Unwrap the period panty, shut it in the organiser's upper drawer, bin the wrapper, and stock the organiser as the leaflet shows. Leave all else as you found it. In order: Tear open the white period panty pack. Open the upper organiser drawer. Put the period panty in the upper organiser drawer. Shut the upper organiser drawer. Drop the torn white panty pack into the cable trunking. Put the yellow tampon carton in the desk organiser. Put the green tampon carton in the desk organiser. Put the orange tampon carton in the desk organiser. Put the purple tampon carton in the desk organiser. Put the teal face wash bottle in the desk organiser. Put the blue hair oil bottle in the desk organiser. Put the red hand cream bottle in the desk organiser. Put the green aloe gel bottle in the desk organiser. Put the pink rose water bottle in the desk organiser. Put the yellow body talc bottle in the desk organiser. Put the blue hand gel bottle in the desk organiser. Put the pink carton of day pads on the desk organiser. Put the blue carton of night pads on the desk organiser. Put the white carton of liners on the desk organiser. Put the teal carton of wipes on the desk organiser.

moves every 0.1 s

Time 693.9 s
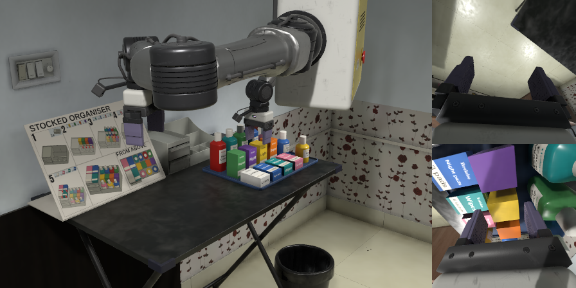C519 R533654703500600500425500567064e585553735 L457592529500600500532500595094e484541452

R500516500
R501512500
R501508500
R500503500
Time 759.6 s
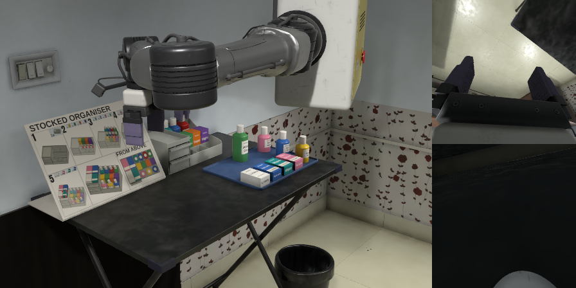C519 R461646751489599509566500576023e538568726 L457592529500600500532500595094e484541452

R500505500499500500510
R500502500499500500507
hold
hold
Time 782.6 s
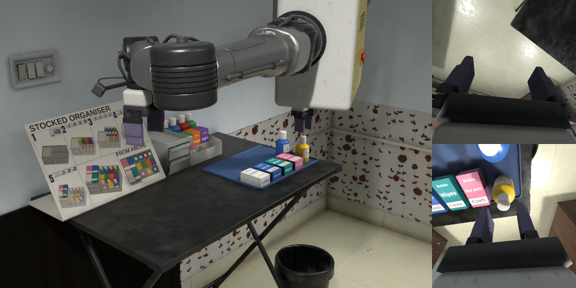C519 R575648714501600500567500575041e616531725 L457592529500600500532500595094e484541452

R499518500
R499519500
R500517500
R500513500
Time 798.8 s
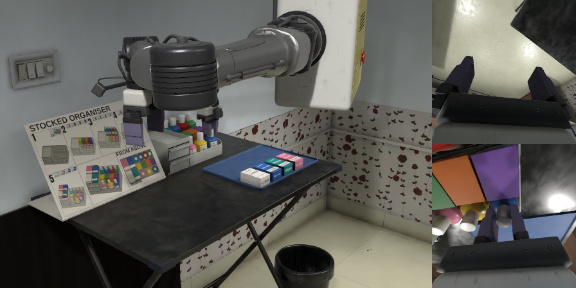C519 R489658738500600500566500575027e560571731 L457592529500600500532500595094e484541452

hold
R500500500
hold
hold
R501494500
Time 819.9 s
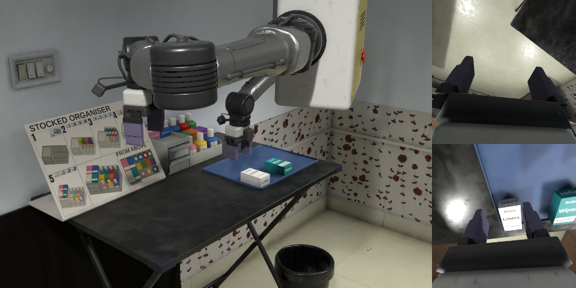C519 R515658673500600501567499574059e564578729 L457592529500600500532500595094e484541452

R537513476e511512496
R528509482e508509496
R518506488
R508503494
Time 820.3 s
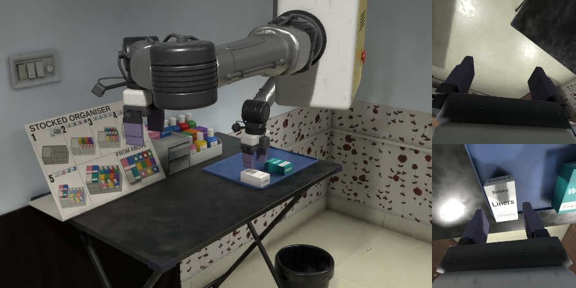C519 R528662665500600501567500574059e568582727 L457592529500600500532500595094e484541452

hold
hold
hold
R500503500
R500507500
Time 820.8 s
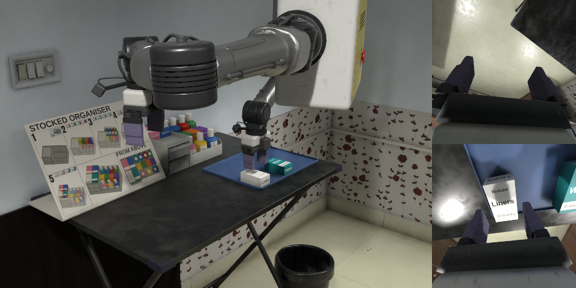C519 R528663665500600501567499574059e568583727 L457592529500600500532500595094e484541452

R500512500499500500500
R500516500
R500517500
R499515499
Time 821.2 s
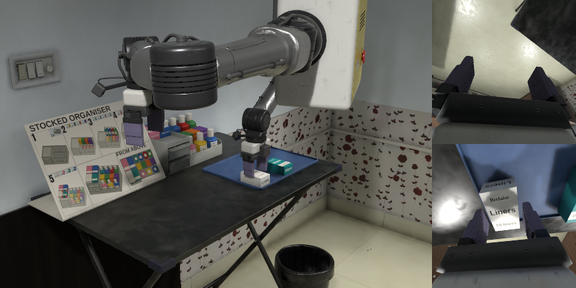C519 R528670665500600500567500574059e568586726 L457592529500600500532500595094e484541452

R500511500
R500507501
R500503500
hold
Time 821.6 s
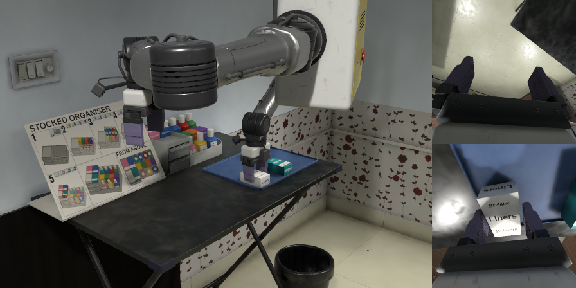C519 R528672665500600500567500574059e567587725 L457592529500600500532500595094e484541452

hold
R500500500500500500497
hold
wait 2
R500500500500500500497
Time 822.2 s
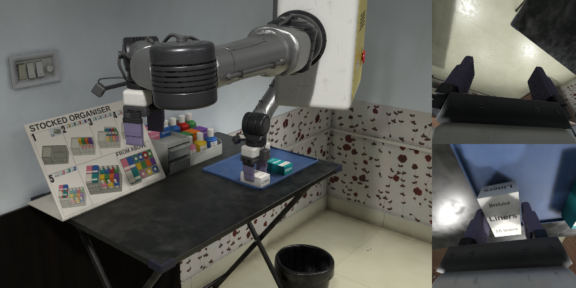C519 R528672665500600500567500574056e567587725 L457592529500600500532500595094e484541452

hold
R500500500500500500497
hold
R500500500500500500497
hold
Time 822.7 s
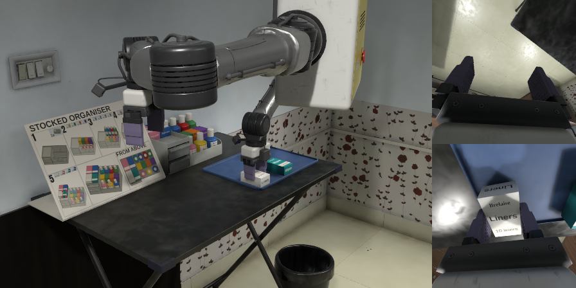C519 R528672665500600500567500574050e567587725 L457592529500600500532500595094e484541452

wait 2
R497496502
R492491503
R481484507
R470479512
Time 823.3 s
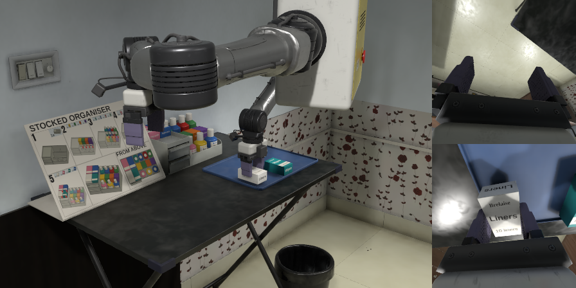C519 R524669666500600500567500574049e566586726 L457592529500600500532500595094e484541452

R461475516e482486505
R456474517e479485505
R454474518
R454474518
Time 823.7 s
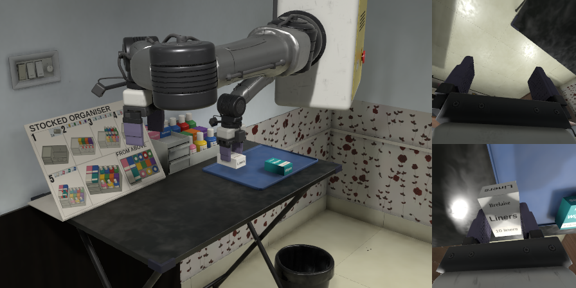C519 R506657674500600500567500574049e558580728 L457592529500600500532500595094e484541452

R454474517
R454474518
R454475518
R454476518e474490496
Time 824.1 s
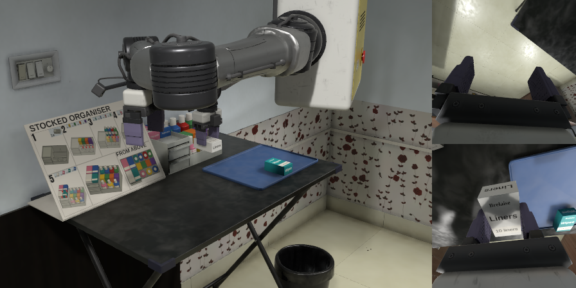C519 R485646682500600499567500574049e549576727 L457592529500600500532500595094e484541452

R452480518e471491494
R451483519
R452488518
R456491517
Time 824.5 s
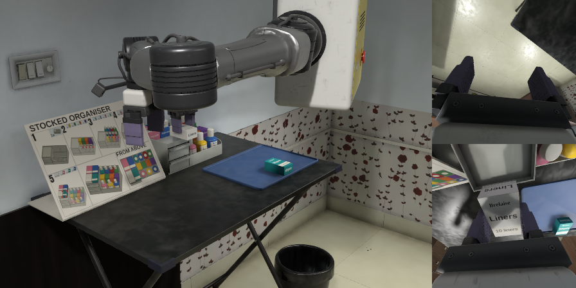C519 R467639689501600499567500574049e536573724 L457592529500600500532500595094e484541452

R466494513
R478497509
R490499504
hold
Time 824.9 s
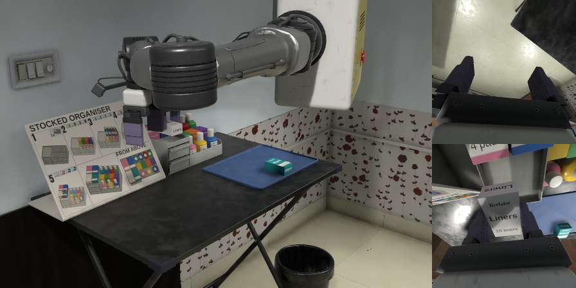C519 R454637694501600499567500574049e529573720 L457592529500600500532500595094e484541452

hold
R497500503
R494501506
R492503507
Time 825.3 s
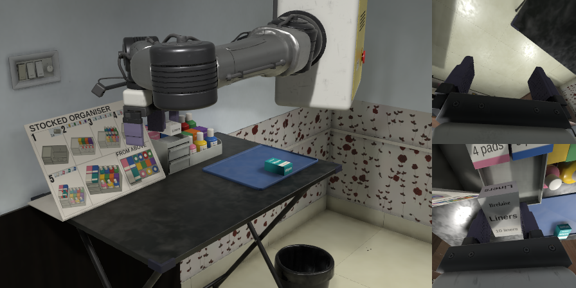C519 R452637695500600499567500574049e528573720 L457592529500600500532500595094e484541452

R491508508
R493515506
R496520503500499500500
R498520501e494507494
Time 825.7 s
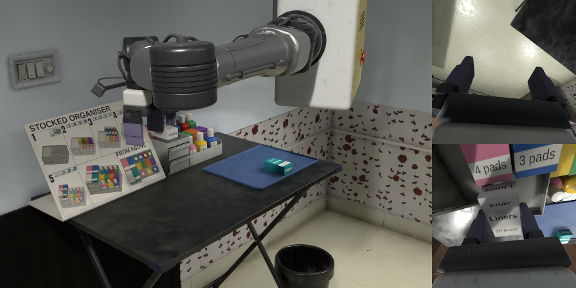C519 R449643698500600499566500575049e526576717 L457592529500600500532500595094e484541452

R498517499e495504495
R498511498
R499506499500500500507
hold
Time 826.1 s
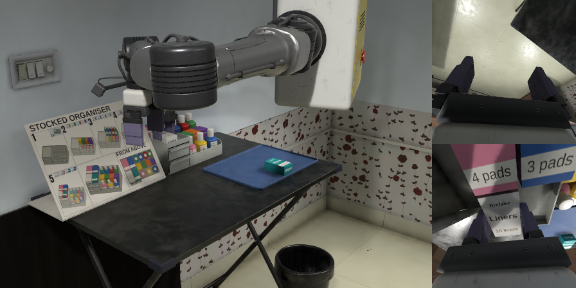C519 R449648697501600499566500575049e524577716 L457592529500600500532500595094e484541452

hold
hold
hold
hold
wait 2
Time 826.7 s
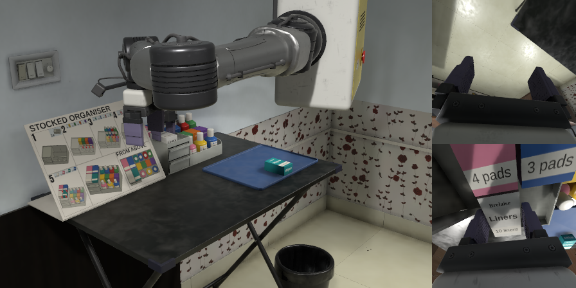C519 R449648697500600499566500575056e524577716 L457592529500600500532500595094e484541452

R501494499
R504488499500500500503
R513484500
R525485499
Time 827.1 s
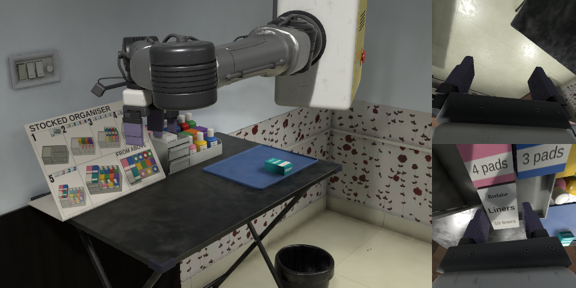C519 R451644697500600499566500575059e527575718 L457592529500600500532500595094e484541452

R539490498
R549497497
R553502497
R553506496e539493516
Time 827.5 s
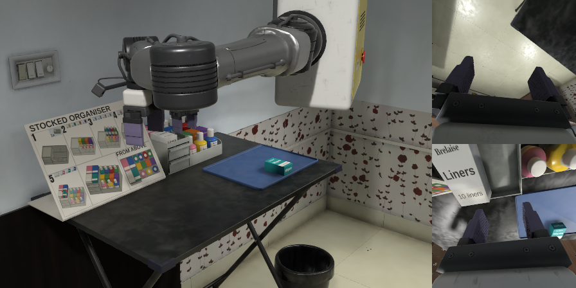C519 R471641696500600500566500575059e543573727 L457592529500600500532500595094e484541452

R553511496
R553514497
R553514497
R552514496
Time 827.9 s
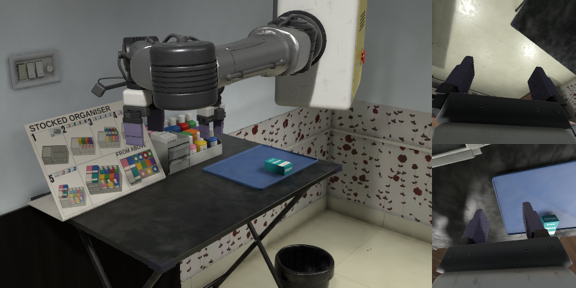C519 R494647694500600500566500575059e560571731 L457592529500600500532500595094e484541452

R552514496
R552514497
R553515497
R552515497
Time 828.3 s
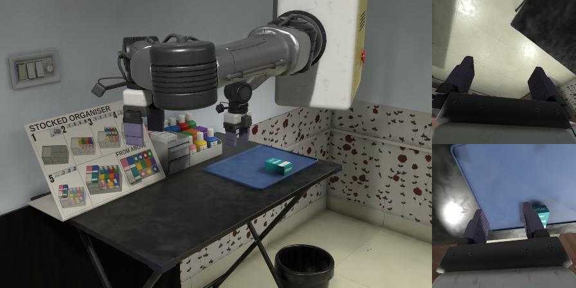C519 R514652693500600499566500575059e576567733 L457592529500600500532500595094e484541452

R552514497501501500500
R552513496
R550513496500500500500
R545512497
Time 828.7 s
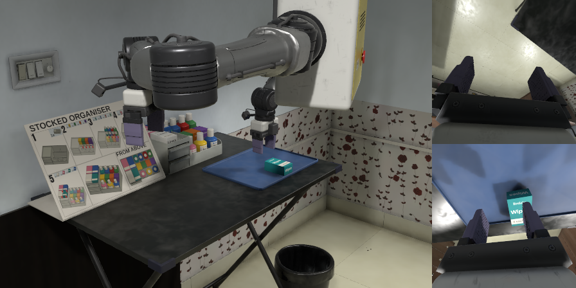C519 R537658691500600500567500574059e588562733 L457592529500600500532500595094e484541452

R534509498
R522506499
R510503500
R503501500
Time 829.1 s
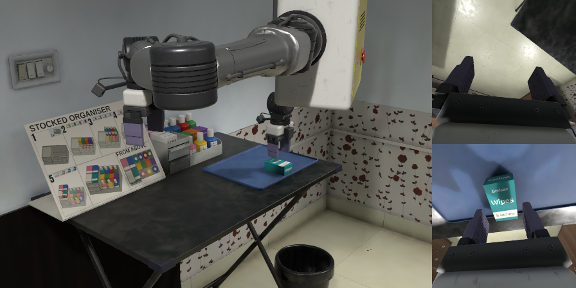C519 R550662690500600500567500575059e592560732 L457592529500600500532500595094e484541452

hold
hold
R499505500
R499510499
R499515499e491509500
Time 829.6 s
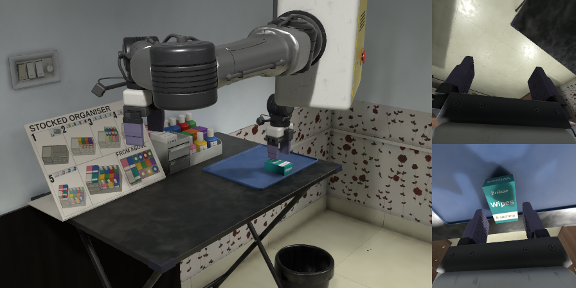C519 R550663690500600500567500575059e592562732 L457592529500600500532500595094e484541452

R500517499
R499514500
R501510500
hold
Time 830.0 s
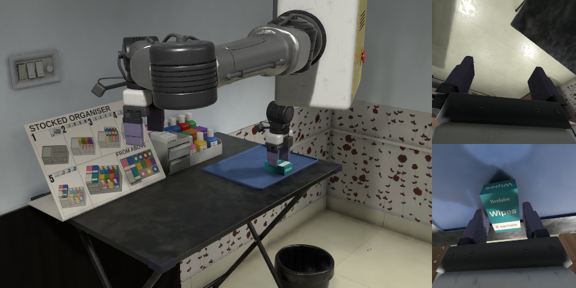C519 R550670690500600500567500575059e588565732 L457592529500600500532500595094e484541452

R500501500
R500500500500500500497
R500500500
hold
hold
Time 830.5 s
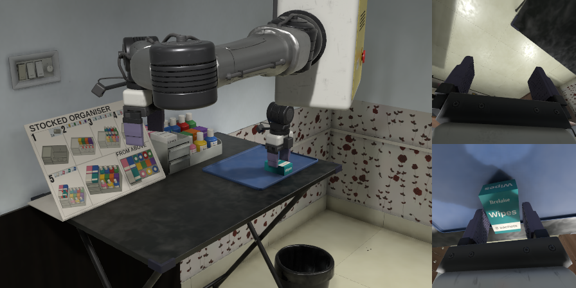C519 R550670690500600500567500575056e588566732 L457592529500600500532500595094e484541452

R500500500500500500497
hold
R500500500500500500497
hold
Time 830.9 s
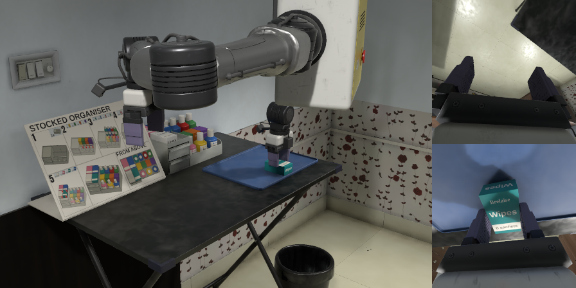C519 R550670690500600500567500575050e588566732 L457592529500600500532500595094e484541452

R500500500500500500497
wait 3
R497496501
R492492501
R481486503
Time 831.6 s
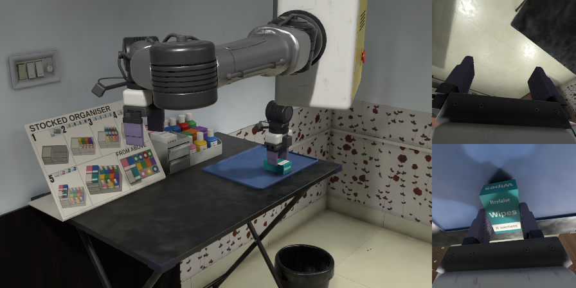C519 R549669690500600500567500575049e588565732 L457592529500600500532500595094e484541452

R469481505
R459478506
R454477506
R452477507
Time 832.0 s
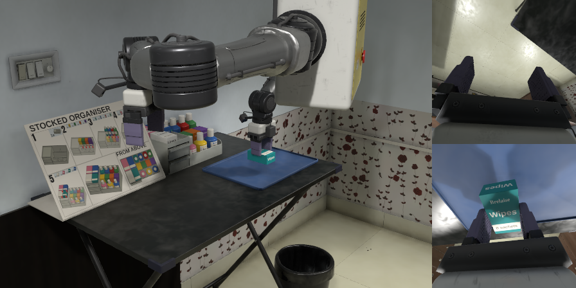C519 R532660692500600500567500575049e584564733 L457592529500600500532500595094e484541452

R451477507
R451477507
R451477507
R451476507e470501500
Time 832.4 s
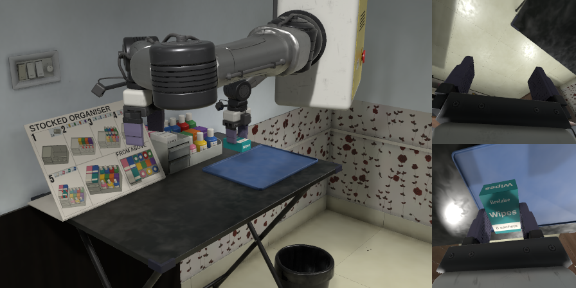C519 R514651695500600500567500575049e573567733 L457592529500600500532500595094e484541452

R452477507
R451478508
R451481507
R449484507
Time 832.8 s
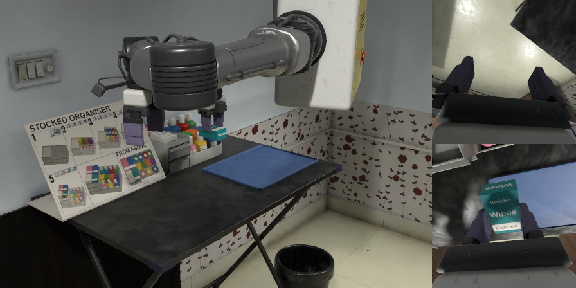C519 R489640699500600500567500575049e559567732 L457592529500600500532500595094e484541452

R449488507
R450491507e461503489
R454494507e463502488
R465495505e472501490
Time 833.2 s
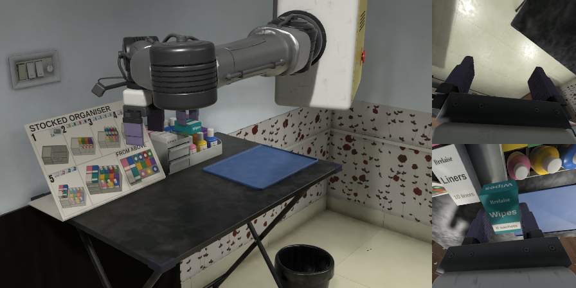C519 R468636702500600500567500575049e542569728 L457592529500600500532500595094e484541452

R478497503
R491499502
R498500501
hold
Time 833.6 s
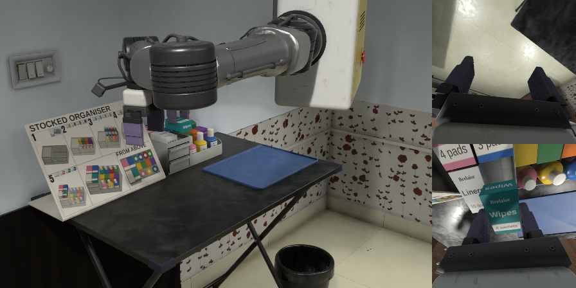C519 R462635703500600500567500575049e538569726 L457592529500600500532500595094e484541452

hold
R497500503
R493501506
R490506508
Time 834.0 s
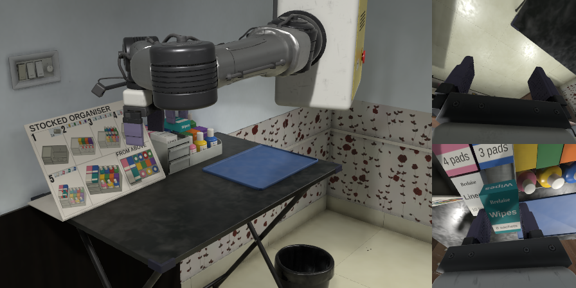C519 R460635705500600500567500575049e537570725 L457592529500600500532500595094e484541452

R490512509
R494517506
R497520503500500499500
R499517501
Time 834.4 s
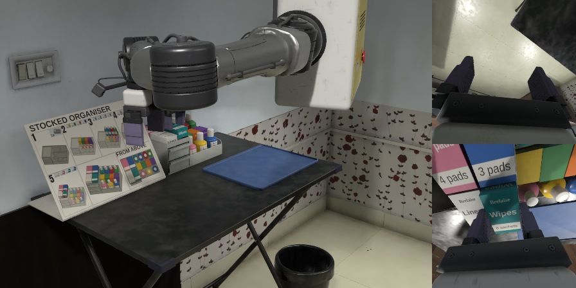C519 R457643707501600500567499575049e534573723 L457592529500600500532500595094e484541452

R500510500500500500507
R500504500
R500501500
hold
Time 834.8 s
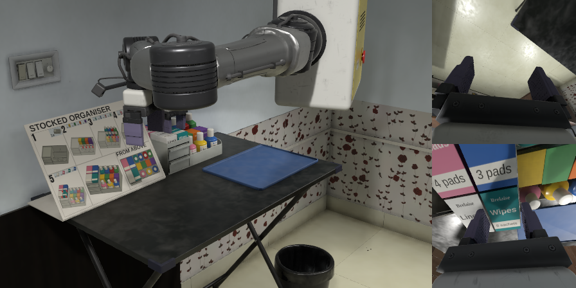C519 R457645707501600500567500575056e533574722 L457592529500600500532500595094e484541452

hold
hold
R502495499
R505489498500500500538
R512484495
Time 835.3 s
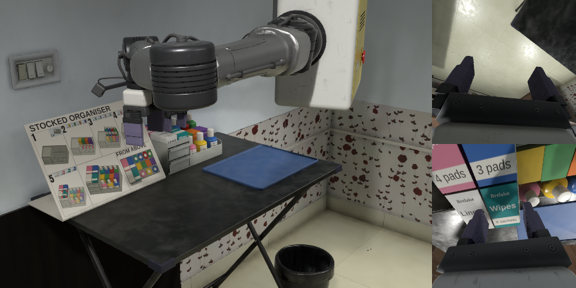C519 R458643707501600500566500575065e535573723 L457592529500600500532500595094e484541452

R522481491
R532481487e526486515
R540483484
R544483482
